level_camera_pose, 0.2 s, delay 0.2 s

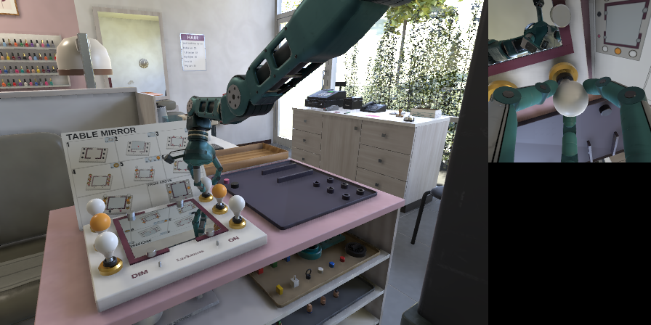R -135 339 844, 5 97 26, 16 -26 95, 37, tips 0 -25 152, 24 14 152, -24 14 153. Base. Camera 427, -1 30 95, 100 2 0
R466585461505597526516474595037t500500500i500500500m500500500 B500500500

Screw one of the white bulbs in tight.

R466584461524596512587474542022t500512495i483491492m517490491
